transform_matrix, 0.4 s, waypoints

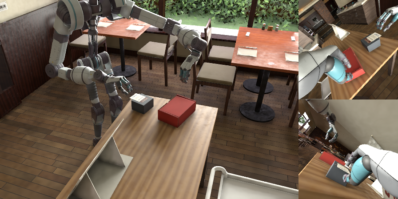R 520 -70 97, 74 19 -65, 63 15 76, 35, tips 21 30 153, 30 86 154, 6 86 154. L 792 231 201, 0 -1 -100, -25 97 0, 20, tips 21 -38 154, 30 -78 155, 6 -78 155. Base. Camera 1911 -1015 1111, -65 53 -54, 64 77 -1
right matrix: -0.245 0.628 0.738 0.520 0.969 0.154 0.191 -0.070 0.006 0.762 -0.647 0.097; gripper: 0.035; thumb: 0.021 0.030 0.153; index: 0.030 0.086 0.154; middle: 0.006 0.086 0.154
left matrix: -0.969 -0.246 -0.004 0.792 -0.246 0.969 -0.005 0.231 0.005 -0.004 -1.000 0.201; gripper: 0.020; thumb: 0.021 -0.038 0.154; index: 0.030 -0.078 0.155; middle: 0.006 -0.078 0.155
base: 0.000 0.000 0.000

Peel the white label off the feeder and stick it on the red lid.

right matrix: -0.245 0.629 0.738 0.531 0.969 0.154 0.191 -0.068 0.006 0.762 -0.647 0.091; thumb: 0.021 0.031 0.153
left thumb: 0.021 -0.038 0.153; index: 0.030 -0.079 0.155
